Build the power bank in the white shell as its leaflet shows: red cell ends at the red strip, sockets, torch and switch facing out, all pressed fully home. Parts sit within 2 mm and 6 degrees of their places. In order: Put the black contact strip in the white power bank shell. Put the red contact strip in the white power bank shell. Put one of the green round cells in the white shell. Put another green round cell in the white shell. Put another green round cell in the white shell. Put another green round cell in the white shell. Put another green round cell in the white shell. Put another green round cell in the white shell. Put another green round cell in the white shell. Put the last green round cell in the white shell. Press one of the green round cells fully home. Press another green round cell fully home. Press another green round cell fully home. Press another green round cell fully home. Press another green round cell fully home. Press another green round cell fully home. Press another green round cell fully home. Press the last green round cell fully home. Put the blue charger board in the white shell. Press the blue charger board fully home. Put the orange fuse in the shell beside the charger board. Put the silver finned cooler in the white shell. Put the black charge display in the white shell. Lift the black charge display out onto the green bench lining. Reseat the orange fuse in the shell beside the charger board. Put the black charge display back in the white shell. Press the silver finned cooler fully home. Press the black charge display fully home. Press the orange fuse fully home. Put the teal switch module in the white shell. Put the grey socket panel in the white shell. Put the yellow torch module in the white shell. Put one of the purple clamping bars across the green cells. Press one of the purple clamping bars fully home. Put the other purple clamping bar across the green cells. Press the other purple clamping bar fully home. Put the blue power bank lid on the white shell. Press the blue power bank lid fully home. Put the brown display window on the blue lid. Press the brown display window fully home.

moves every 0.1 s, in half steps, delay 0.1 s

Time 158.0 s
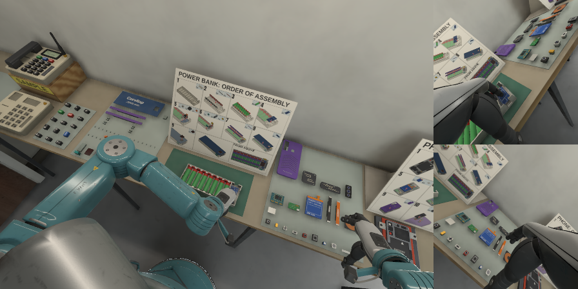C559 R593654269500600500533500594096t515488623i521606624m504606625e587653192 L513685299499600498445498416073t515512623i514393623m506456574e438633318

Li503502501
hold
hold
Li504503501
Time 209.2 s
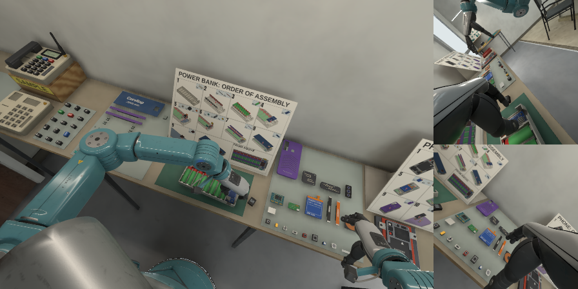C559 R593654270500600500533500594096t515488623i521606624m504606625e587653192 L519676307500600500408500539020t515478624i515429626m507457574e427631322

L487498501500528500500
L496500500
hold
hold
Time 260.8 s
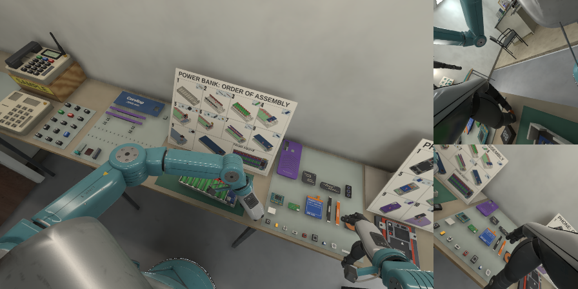C559 R593654269500600500533500594096t515488623i521606624m504606625e587653192 L537686296519598510440503580001t515465625i516442626m506456567e445636314

hold
hold
hold
L500502500
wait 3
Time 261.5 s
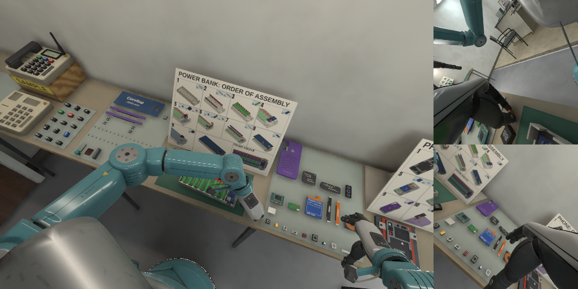C559 R593654269500600500533500594096t515488623i521606624m504606625e587653192 L537687296518598510440503580001t515465625i516442626m506456567e445636314

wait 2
Lt500496499i500504499
Lt501500500i500501500
Lt500501500i500499500
Lt500502500i500499500
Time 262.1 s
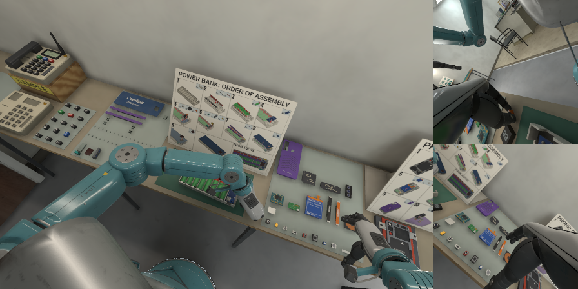C559 R593654269500600500533500594096t515488623i521606624m504606625e587653192 L537687295518598510440503580002t515466625i516441626m506456567e445636314

Lt500503500i500498500
Lt500504500i500497500
Lt501506500i500496499
hold
Lt501505500i500498500
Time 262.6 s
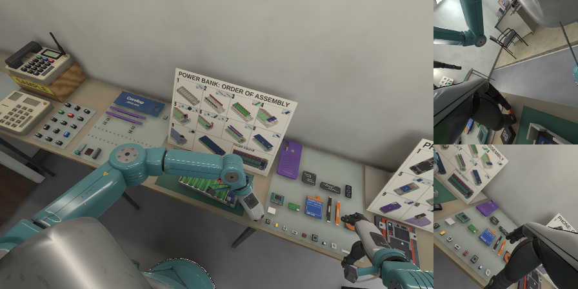C559 R593654269500600500533500594096t515488623i521606624m504606625e587653192 L537687295518598510440503580008t515469625i516437626m506456567e446636314

Lt501504500
hold
Lt500503501
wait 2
L501496502
L499488503t500502501
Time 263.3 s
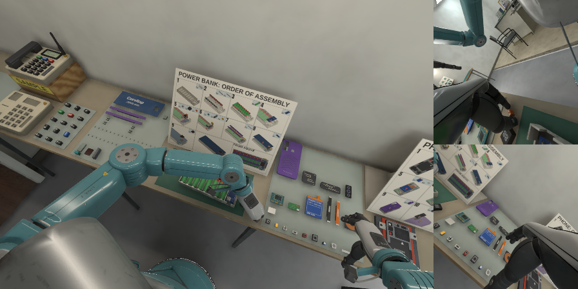C559 R593654269500600500533500594096t515488623i521606624m504606625e587653192 L537686295518598510440503580011t515472625i516436626m506456566e446635314

L500482500498494501500t500499500i499501500m500500502
L502482499498486501500t500496499m500501503
L503488501496464502500t500495499i500502500m500502504
L502494504494444506500i500502499m500501504
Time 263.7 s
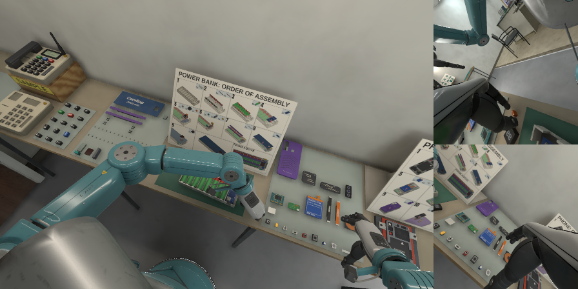C559 R594654269500600500533500594096t515488623i521606624m504606625e587653192 L537683296516598511430503571008t515470625i515437626m506457569e444633315

L503498501491432505500
L503498501490426503500m500500502e490462510
L503500501489424501500m500500502
L503498501489424501500m500499502e502502499
